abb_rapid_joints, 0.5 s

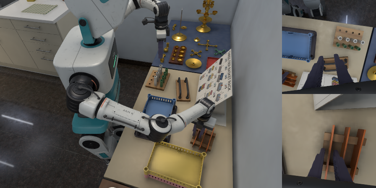R joints 70 16 -90 55 -103 75 -22, 568 -133 29, 0 0 -100, 89 -45 0, 23. L joints 110 55 -90 120 108 -98 66, 369 220 330, 1 -1 -100, 0 100 -1, 29. Torso joints 388. Base. Camera 316 -692 969, -6 68 -73, 100 3 -5
T_ROB_R: MoveAbsJ [70.3,16.0,-90.0,55.1,-102.7,74.6,-22.2], vmax, fine, tool0;
T_ROB_R: g_MoveTo 23.3;
T_ROB_L: MoveAbsJ [109.9,55.3,-89.7,120.2,108.2,-98.1,66.4], vmax, fine, tool0;
T_ROB_L: g_MoveTo 29.5;
Set_torso [388.4];
Set_base [0.0,0.0,0.0];

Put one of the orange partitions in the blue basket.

T_ROB_R: MoveAbsJ [70.8,16.4,-89.9,55.9,-102.6,75.1,-21.9], vmax, fine, tool0;
T_ROB_R: g_MoveTo 0.3;
